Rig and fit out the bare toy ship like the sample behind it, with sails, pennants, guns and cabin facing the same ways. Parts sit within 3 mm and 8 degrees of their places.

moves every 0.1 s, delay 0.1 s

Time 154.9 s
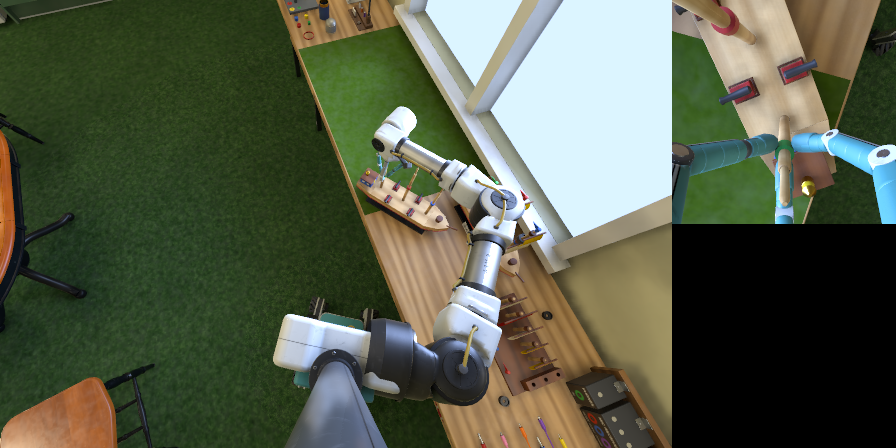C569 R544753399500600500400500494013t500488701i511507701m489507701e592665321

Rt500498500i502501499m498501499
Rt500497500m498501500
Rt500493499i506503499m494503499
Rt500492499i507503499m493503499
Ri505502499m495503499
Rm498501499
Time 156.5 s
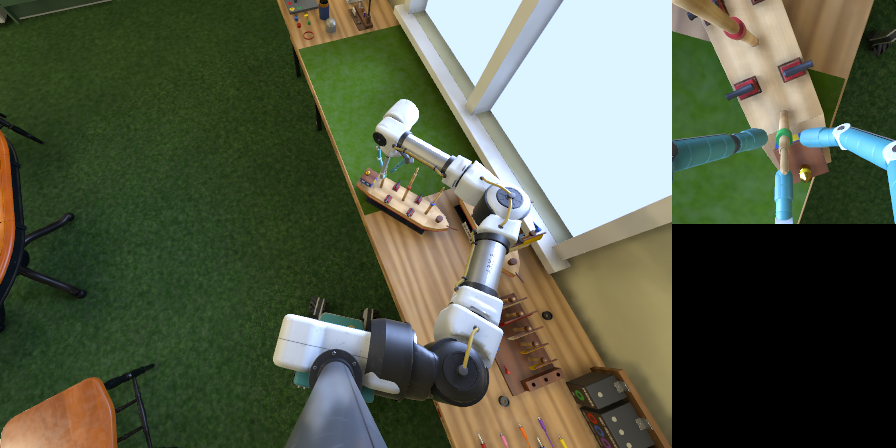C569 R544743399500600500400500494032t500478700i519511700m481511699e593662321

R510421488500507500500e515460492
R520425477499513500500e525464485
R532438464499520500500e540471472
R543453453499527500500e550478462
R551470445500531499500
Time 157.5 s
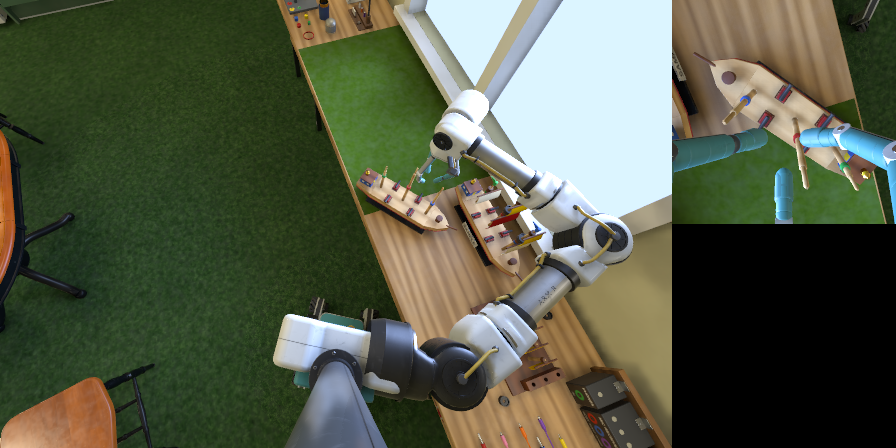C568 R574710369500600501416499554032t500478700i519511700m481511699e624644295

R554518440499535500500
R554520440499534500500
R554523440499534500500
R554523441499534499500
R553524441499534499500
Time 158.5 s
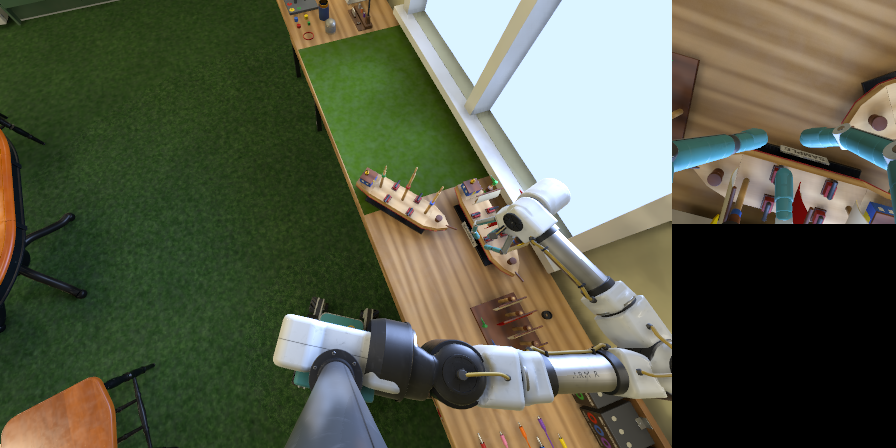C568 R618729323499600500495500600032t500478700i519511700m481511699e644652238

R552531442499533499500
R552532444500533499500e488501440
R551535445500532499500
R550539446500531499500
R546543449500529499500
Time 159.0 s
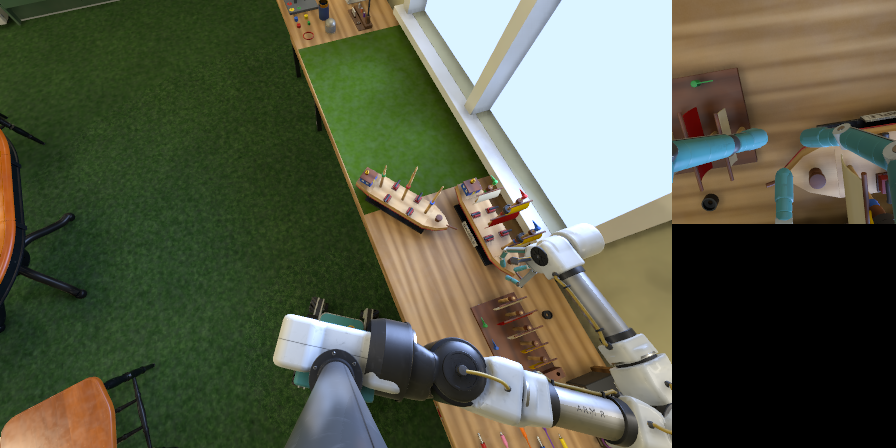C568 R639742301500600500540500592032t500478700i519511700m481511699e641653213

R541548455500526499500
R531547465500520499500
R519541477500512499500
R510529488500506499500
R503516495
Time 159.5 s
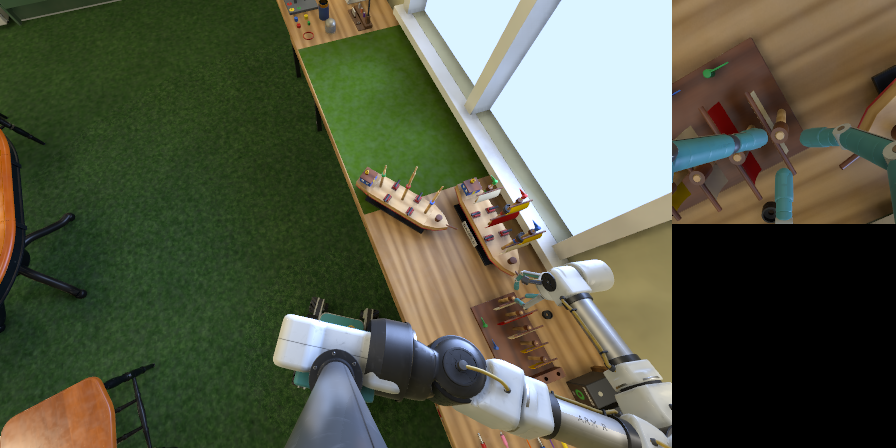C568 R653760287500600500565500576032t500478700i519511700m481511699e637651203

R500506498500501500500
hold
Re499506497
hold
hold
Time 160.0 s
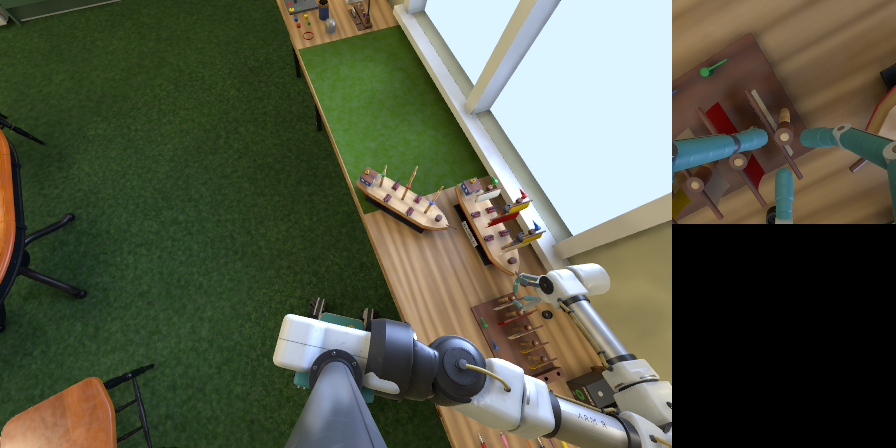C568 R654763286500600499566501575032t500478700i519511700m481511699e638651204

hold
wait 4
R498498501
hold
hold
hold
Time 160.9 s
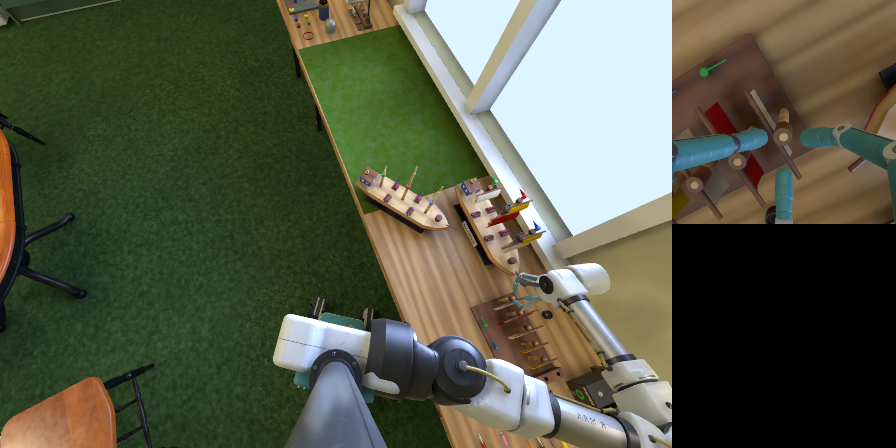C568 R654763286500600499566500575032t500478700i519511700m481511699e638652204

hold
R498507499
R497515498
R497521498
R497522499501500500500
R498516499
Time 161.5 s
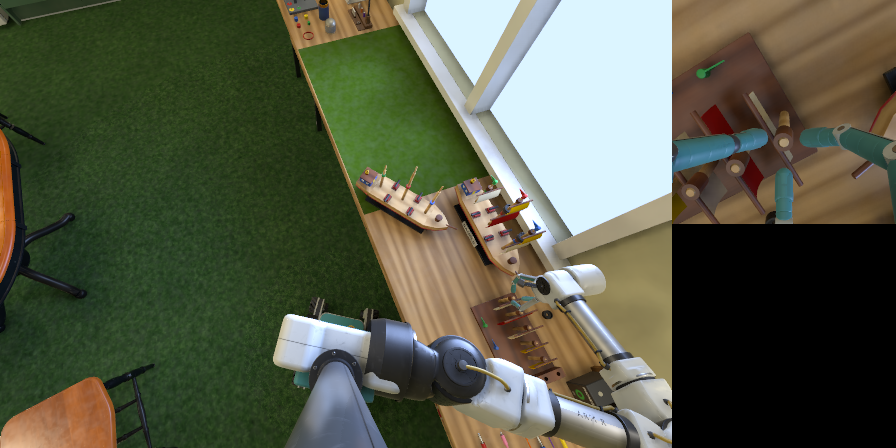C568 R653765286500600499566501575032t500478700i519511700m481511699e638652205

hold
hold
hold
hold
Rt500504500i497498500m502499500
Rt500506500i495497500m504498500
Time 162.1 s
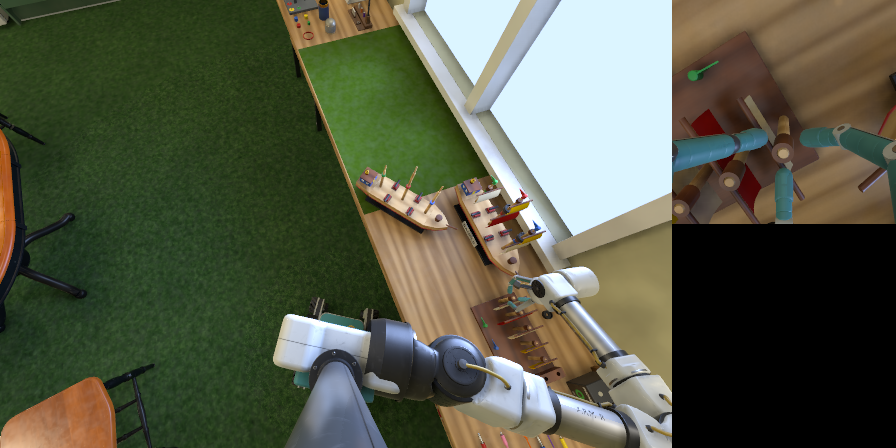C568 R653771286500600500566500575032t500478700i519511700m481511699e639652207

Rt500506500
Rt500506500i495497500m504498500
Rm504498500
Rt500503499i497498499m502498499
Rt500501499m502498500
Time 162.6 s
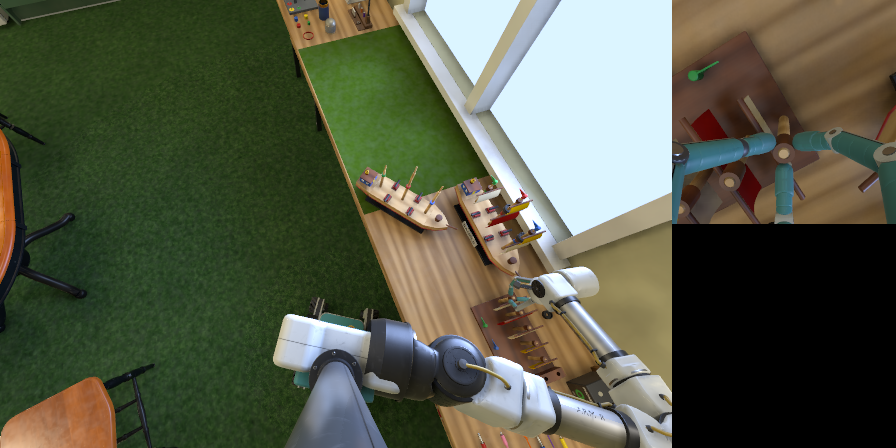C568 R653771286500600500566500575018t500486700i513507700m486508699e639652206

hold
Rt500502499m501500500
Rt500506498i493496498m505497498
Rt500507498m506497497
hold
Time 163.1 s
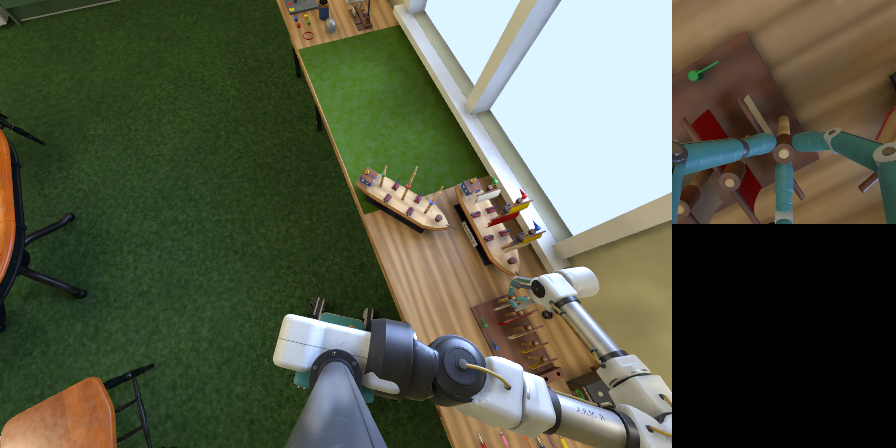C568 R653771286500600500566500575016t500486699i512507699m487507699e639652206

Rm505497498
R499493499t500504499i495497498m503498499
R499484499
R497467500
R495447502
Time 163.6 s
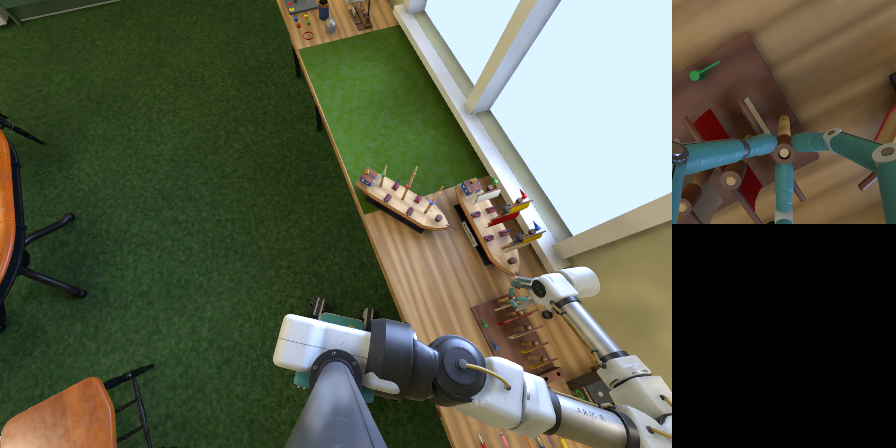C568 R653769286500600500566500575015t500487699i512507699m488507699e638652206

R489431506500498500500e493502480
R481423512500496500500e494505486
R470425520500494500500e500507498
R460432528499492500500m505497498
R450443536499490500500t500505499i494496498m506497498
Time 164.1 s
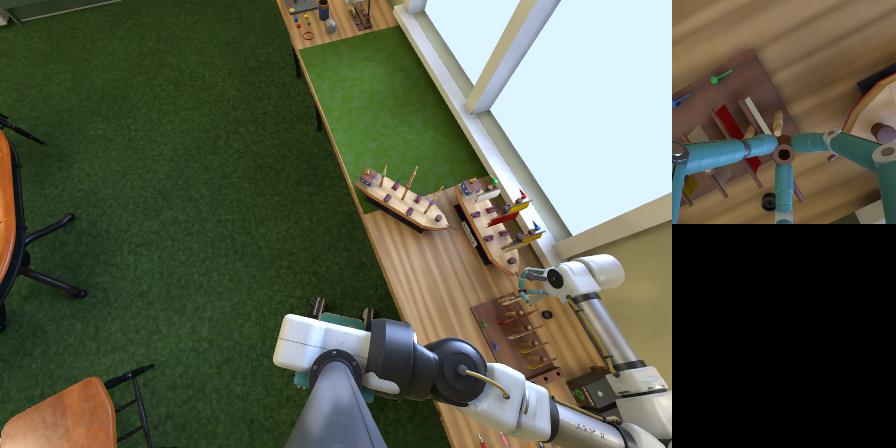C568 R648745289500600501564499577015t500487699i512507699m487507699e636652200

R442453542499488500500
R437462546499487500500
R436468550500486500500t500503499i495497498m504497499
R438471553500486500500
R440472557500486500500
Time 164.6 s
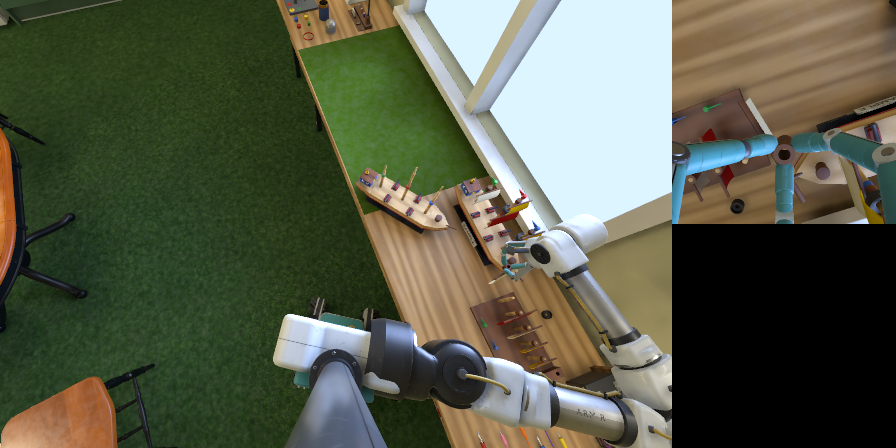C568 R627727306501600500551500586014t500487699i512507699m488507699e641653215

R444472560500486501500
R448472564500486501500
R452472567500486501500
R456472570500486500500e488484581
R460474572500486500500
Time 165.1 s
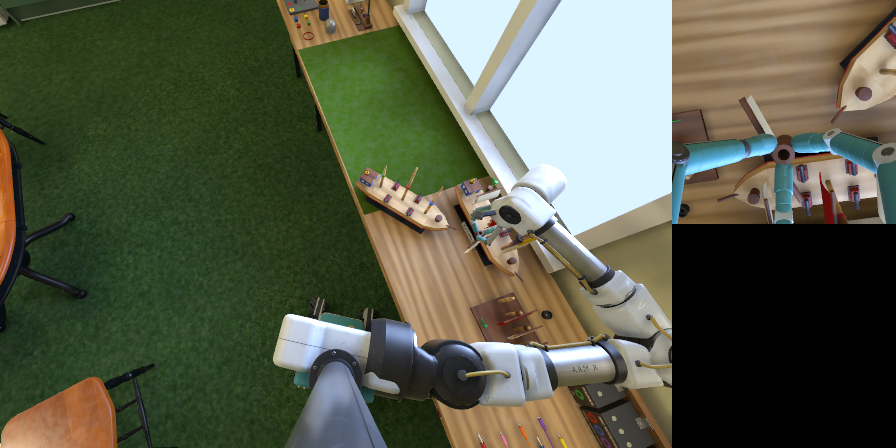C568 R605716330500600500533500594015t500487699i511507699m487507699e643651247

R463475574501486500500
R465481573501487500500
R467489571501487500500
R473501559501489500500
R481511541
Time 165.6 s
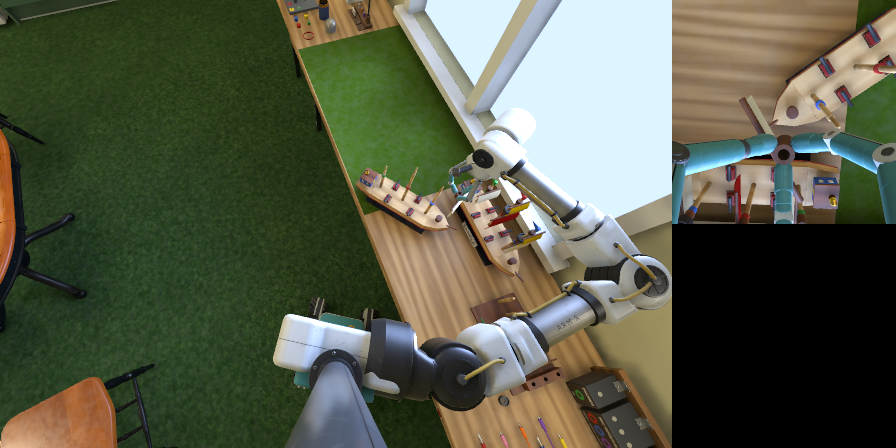C568 R591708359500600499515501599015t500487699i511507699m487507699e634645279

R489514522501496500500t500504499m506497498
R495510508i496497499m505498498
hold
hold
hold
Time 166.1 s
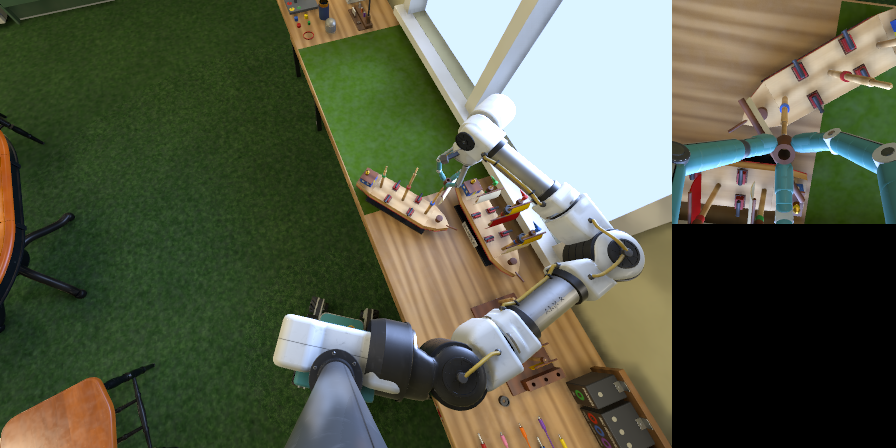C568 R587712369500600499508501600015t500487699i512507699m488507699e629647288

hold
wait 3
R499499498
hold
hold
hold
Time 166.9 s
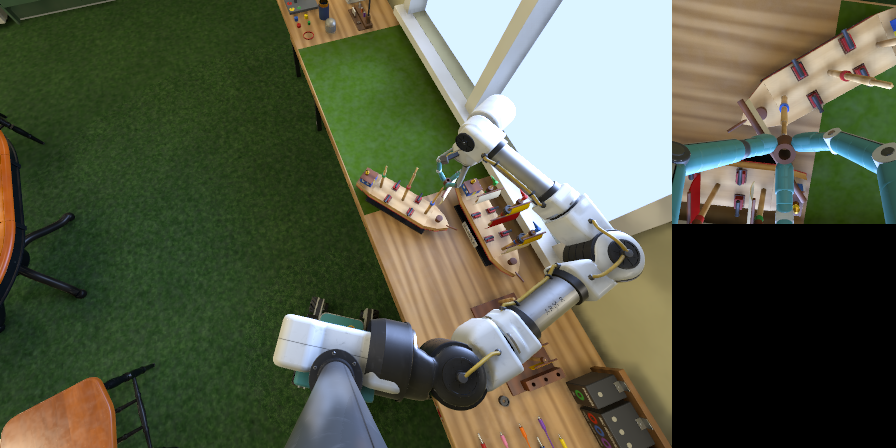C568 R587712369500600500508500600015t500487699i512507700m488507699e629647288

R498498499
hold
R498499499
R498504499
R498510499499500500500e500501500
R499514499499501501500
R499516499
R499518499i494497498m503497499
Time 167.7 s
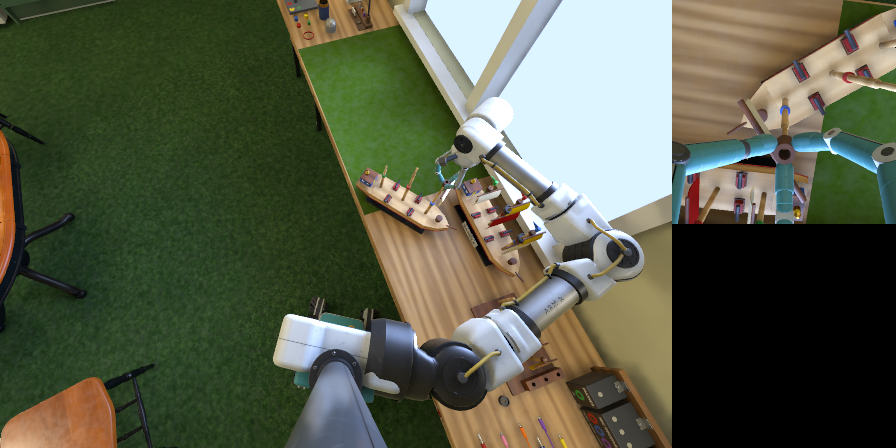C568 R587715369499600499508501600015t500487699i512507700m488507699e629647288

R499520499
R499527499
R498533500
R499537499
R499539499
